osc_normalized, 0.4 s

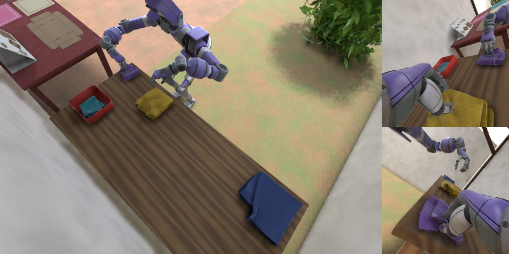R 522 -128 25, 0 41 -91, 0 91 41, 2, tips 15 37 124, 18 54 125, 4 54 126, -13 49 122. L 505 258 192, 16 -13 -98, -76 61 -21, 32, tips 15 -24 124, 21 -70 125, 4 -71 125, -12 -71 122. Base. Camera 977 944 1196, -35 -28 -89, -70 71 6

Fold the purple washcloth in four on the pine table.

[-0.002, 0.002, 0.024, 0.000, 0.000, 0.000, 1.00, 0.001, 0.011, -0.002, -0.004, -0.016, -0.004, 0.002, -0.006, -0.003, 0.005, -0.013, -0.007, 0.000, 0.000, 0.000, 0.000, 0.000, 0.000, 0.34, 0.000, 0.000, 0.000, 0.000, 0.000, 0.000, 0.000, 0.000, 0.000, 0.000, 0.000, 0.000, 0.000, 0.000, 0.000]
